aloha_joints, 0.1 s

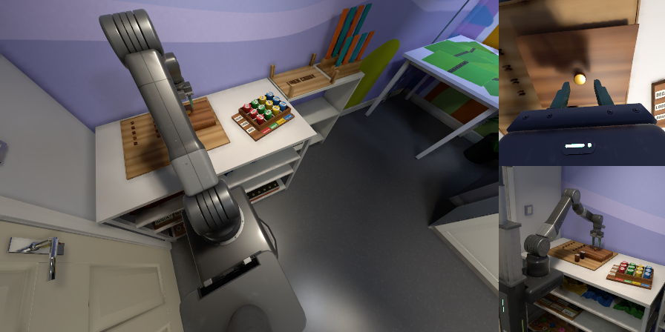R joints -1 59 57 -1 63 5, 706 -53 107, 0 -1 -100, -7 -100 1, 46. Torso joints 534. Base. Camera -106 -30 720, 46 -23 -86, -44 -90 0
[-0.022, 1.033, 1.003, -0.011, 1.108, 0.094, 0.42, 0.534, 0.000, 0.000, 0.000]

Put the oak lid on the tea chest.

[-0.029, 1.047, 1.002, -0.008, 1.093, 0.100, 0.42, 0.534, 0.000, 0.000, 0.000]
